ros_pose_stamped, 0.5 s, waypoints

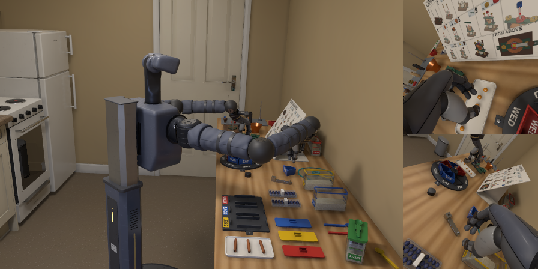R 480 -460 152, 2 6 -100, 62 78 6, 15, tips 15 32 124, 23 62 126, 7 62 125, -10 40 66, -22 39 59. L 708 13 90, 2 0 -100, -100 3 -2, 20, tips 15 -29 124, 23 -64 125, 6 -64 125, -10 -40 66, -22 -39 60. Base. Camera -924 -1321 744, 66 69 -29, 72 -69 3
right_pose: {position: {x: 0.4802, y: -0.4599, z: 0.1519}, orientation: {x: -0.329, y: -0.944, z: -0.030, w: 0.000}}
right_gripper: {position: 0.0149}
right_thumb: {thumb_x: 0.0146, thumb_y: 0.0319, thumb_z: 0.1244}
right_index: {index_x: 0.0235, index_y: 0.0618, index_z: 0.1259}
right_middle: {middle_x: 0.0066, middle_y: 0.0618, middle_z: 0.1252}
right_ring: {ring_x: -0.0100, ring_y: 0.0399, ring_z: 0.0657}
right_little: {little_x: -0.0217, little_y: 0.0389, little_z: 0.0594}
left_pose: {position: {x: 0.7076, y: 0.0130, z: 0.0901}, orientation: {x: -0.698, y: 0.716, z: -0.009, w: 0.008}}
left_gripper: {position: 0.0197}
left_thumb: {thumb_x: 0.0152, thumb_y: -0.0294, thumb_z: 0.1245}
left_index: {index_x: 0.0234, index_y: -0.0644, index_z: 0.1255}
left_middle: {middle_x: 0.0060, middle_y: -0.0639, middle_z: 0.1254}
left_ring: {ring_x: -0.0100, ring_y: -0.0404, ring_z: 0.0659}
left_little: {little_x: -0.0216, little_y: -0.0390, little_z: 0.0596}
base: {forward: 0.0000, left: 0.0000, turn_left: 0.000}

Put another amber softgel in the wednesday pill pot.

right_pose: {position: {x: 0.4802, y: -0.4602, z: 0.1525}, orientation: {x: -0.329, y: -0.944, z: -0.031, w: 0.000}}
right_gripper: {position: 0.0155}
right_index: {index_x: 0.0234, index_y: 0.0618, index_z: 0.1259}
right_middle: {middle_x: 0.0066, middle_y: 0.0619, middle_z: 0.1251}
right_ring: {ring_x: -0.0100, ring_y: 0.0400, ring_z: 0.0659}
right_little: {little_x: -0.0215, little_y: 0.0389, little_z: 0.0594}
left_pose: {position: {x: 0.7433, y: 0.0233, z: 0.0618}, orientation: {x: -0.698, y: 0.716, z: -0.013, w: 0.011}}
left_gripper: {position: 0.0195}
left_thumb: {thumb_x: 0.0153, thumb_y: -0.0286, thumb_z: 0.1245}
left_index: {index_x: 0.0234, index_y: -0.0644, index_z: 0.1254}
left_middle: {middle_x: 0.0059, middle_y: -0.0636, middle_z: 0.1253}
left_ring: {ring_x: -0.0101, ring_y: -0.0403, ring_z: 0.0659}
left_little: {little_x: -0.0213, little_y: -0.0390, little_z: 0.0596}
base: {forward: 0.0001, left: 0.0000, turn_left: 0.000}
